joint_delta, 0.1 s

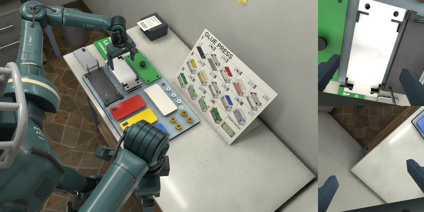R joints 147 22 -115 84 -39 98 -127, 404 -102 437, 0 0 -100, 0 100 0, 110. L joints 31 103 -43 99 -80 77 -60, 326 551 128, 0 -1 -100, -87 -50 0, 96. Torso joints 389. Base. Camera 394 -297 1054, 7 54 -84, 100 -8 4

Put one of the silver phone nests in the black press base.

R500500500500500500500500 L498501487493502486484500 B500500500
